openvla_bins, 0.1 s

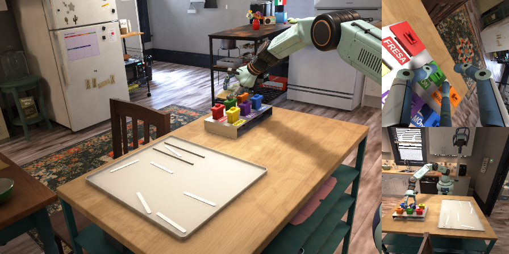R 169 -148 1404, -50 52 69, 25 -67 70, 40, tips 0 -28 147, 24 14 147, -24 15 147. Base. Camera 574, -6 -91 -40

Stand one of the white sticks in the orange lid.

128 128 127 128 128 128 72 128 128 128 128 128 128 128 128 128 128 128 128
